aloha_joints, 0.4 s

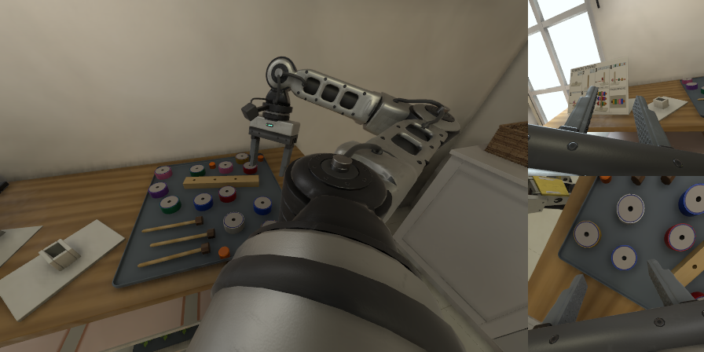R joints 92 125 -74 123 -66 101 -75, 186 -449 167, 7 25 -97, 98 -21 1, 78. L joints 128 120 -137 139 -10 15 -127, 375 247 242, 76 -64 14, -52 -73 -45, 46. Torso joints 335. Base. Head -71 37. Camera 69 -82 423, 26 -76 -60, -94 -33 0
[2.235, 2.101, -2.390, 2.430, -0.172, 0.256, -2.212, 0.42, 1.605, 2.181, -1.287, 2.149, -1.157, 1.770, -1.313, 0.71, 0.335, 0.000, 0.000, 0.000, -1.237, 0.642]

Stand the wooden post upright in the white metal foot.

[2.229, 2.103, -2.383, 2.429, -0.173, 0.260, -2.209, 0.42, 1.604, 2.177, -1.287, 2.149, -1.157, 1.769, -1.310, 0.71, 0.335, 0.012, -0.001, -0.114, -1.237, 0.642]
